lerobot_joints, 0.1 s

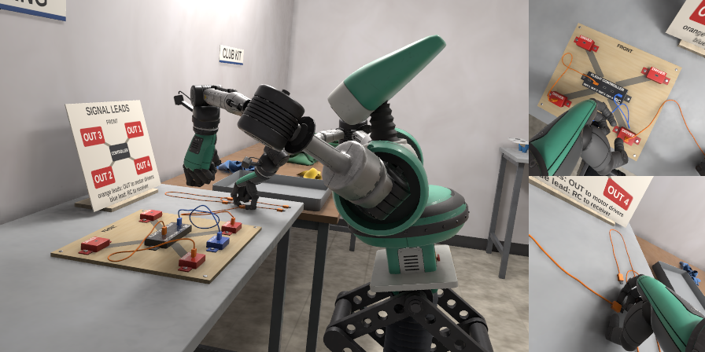R joints 131 67 -122 129 -124 80 -82, 499 -260 -5, 1 1 -100, 86 -52 0, 12, tips 17 28 106, 17 66 107, 6 43 75, -10 40 66, -21 39 59. L joints 141 40 -111 99 122 -80 117, 501 65 152, -23 -68 -69, -38 -59 71, 12, tips 17 -28 106, 17 -66 108, 6 -44 74, -10 -40 66, -21 -39 60. Torso joints 158. Base. Camera 45 1324 419, 24 -95 -19, -96 -26 8
{"right_j1.pos": 130.9, "right_j2.pos": 67.2, "right_j3.pos": -122.1, "right_j4.pos": 129.0, "right_j5.pos": -124.0, "right_j6.pos": 79.7, "right_j7.pos": -82.5, "right_grip.pos": 13, "right_thumb_x.pos": 17.5, "right_thumb_y.pos": 27.8, "right_thumb_z.pos": 106.3, "right_index_x.pos": 17.5, "right_index_y.pos": 66.2, "right_index_z.pos": 107.2, "right_middle_x.pos": 6.4, "right_middle_y.pos": 43.4, "right_middle_z.pos": 74.6, "right_ring_x.pos": -10.1, "right_ring_y.pos": 40.2, "right_ring_z.pos": 65.9, "right_little_x.pos": -21.3, "right_little_y.pos": 39.0, "right_little_z.pos": 59.5, "left_j1.pos": 141.1, "left_j2.pos": 40.4, "left_j3.pos": -111.1, "left_j4.pos": 98.9, "left_j5.pos": 122.2, "left_j6.pos": -80.1, "left_j7.pos": 116.8, "left_grip.pos": 12, "left_thumb_x.pos": 17.3, "left_thumb_y.pos": -28.0, "left_thumb_z.pos": 106.2, "left_index_x.pos": 17.4, "left_index_y.pos": -66.0, "left_index_z.pos": 107.7, "left_middle_x.pos": 6.4, "left_middle_y.pos": -43.9, "left_middle_z.pos": 74.5, "left_ring_x.pos": -9.7, "left_ring_y.pos": -39.8, "left_ring_z.pos": 66.4, "left_little_x.pos": -21.4, "left_little_y.pos": -38.8, "left_little_z.pos": 59.9, "t1.pos": 157.9, "forward.pos": 0.0, "left.pos": 0.0, "turn_left.pos": 0.0}

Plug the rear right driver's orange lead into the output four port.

{"right_j1.pos": 130.8, "right_j2.pos": 67.1, "right_j3.pos": -122.3, "right_j4.pos": 128.9, "right_j5.pos": -124.1, "right_j6.pos": 79.5, "right_j7.pos": -82.4, "right_grip.pos": 5, "right_thumb_x.pos": 17.5, "right_thumb_y.pos": 32.8, "right_thumb_z.pos": 106.2, "right_index_x.pos": 17.5, "right_index_y.pos": 62.3, "right_index_z.pos": 108.1, "right_middle_x.pos": 6.4, "right_middle_y.pos": 43.4, "right_middle_z.pos": 74.7, "right_ring_x.pos": -10.1, "right_ring_y.pos": 40.2, "right_ring_z.pos": 65.9, "right_little_x.pos": -21.2, "right_little_y.pos": 39.4, "right_little_z.pos": 59.2, "left_j1.pos": 141.1, "left_j2.pos": 40.4, "left_j3.pos": -111.1, "left_j4.pos": 98.8, "left_j5.pos": 122.3, "left_j6.pos": -80.2, "left_j7.pos": 116.8, "left_grip.pos": 13, "left_thumb_x.pos": 17.3, "left_thumb_y.pos": -27.5, "left_thumb_z.pos": 106.5, "left_index_x.pos": 17.4, "left_index_y.pos": -65.8, "left_index_z.pos": 108.3, "left_middle_x.pos": 6.5, "left_middle_y.pos": -44.0, "left_middle_z.pos": 75.1, "left_ring_x.pos": -9.7, "left_ring_y.pos": -39.8, "left_ring_z.pos": 66.4, "left_little_x.pos": -21.2, "left_little_y.pos": -38.7, "left_little_z.pos": 59.9, "t1.pos": 157.7, "forward.pos": 0.0, "left.pos": 0.0, "turn_left.pos": 0.0}
